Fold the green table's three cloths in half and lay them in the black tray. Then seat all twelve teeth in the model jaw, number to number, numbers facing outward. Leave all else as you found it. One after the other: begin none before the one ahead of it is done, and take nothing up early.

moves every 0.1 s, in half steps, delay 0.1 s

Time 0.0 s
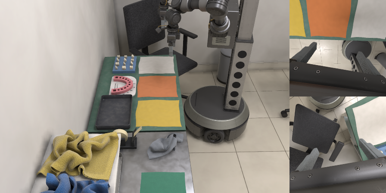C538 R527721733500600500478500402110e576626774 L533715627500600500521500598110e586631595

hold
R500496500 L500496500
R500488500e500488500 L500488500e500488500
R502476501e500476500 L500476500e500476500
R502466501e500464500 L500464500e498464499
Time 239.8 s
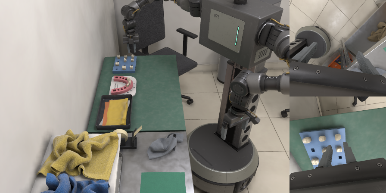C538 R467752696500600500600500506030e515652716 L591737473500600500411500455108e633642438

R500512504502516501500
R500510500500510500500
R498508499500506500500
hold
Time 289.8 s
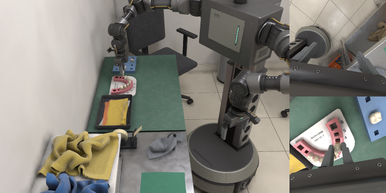C538 R453753630500600500538499592021e483657675 L591737473500600500411500455108e632642438

R500510500
R500504500
hold
hold
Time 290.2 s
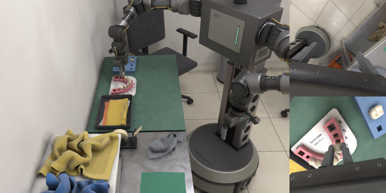C538 R453755630500600500544500590021e483658675 L591737473500600500411500455108e633642438

R499504502
R501508503
R502510501
R500508500
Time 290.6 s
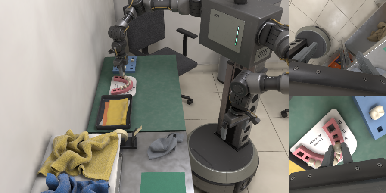C538 R453757630500600500544500590021e483658674 L591737473500600500411500455108e633642438

R500506500
R500502500
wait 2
R500500500
R500504500
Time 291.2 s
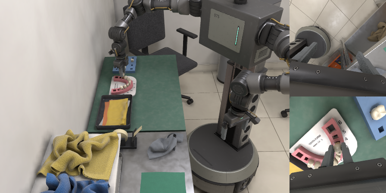C538 R453757631500600500544500590021e483659674 L591737473500600500411500455108e633642438

R500508500
R500510500
R500510500
R500510500
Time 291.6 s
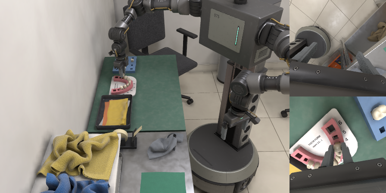C538 R453759630500600500544500590021e482660674 L591737473500600500411500455108e633642438

R502510501
R502508501
R500508500
R500510500
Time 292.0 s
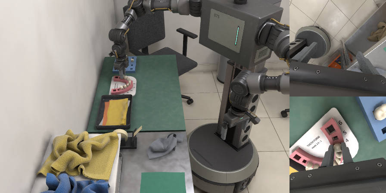C538 R453761630500600500544500590021e482661673 L591737473500600500411500455108e633642438

R500510500
R500508500
R500512500
R500500500
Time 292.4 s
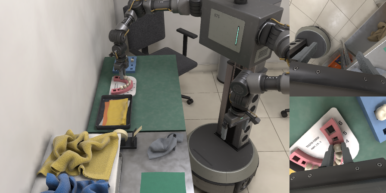C538 R453762630500600500544500590021e482661673 L591737473500600500411500455108e632642438

hold
hold
hold
hold
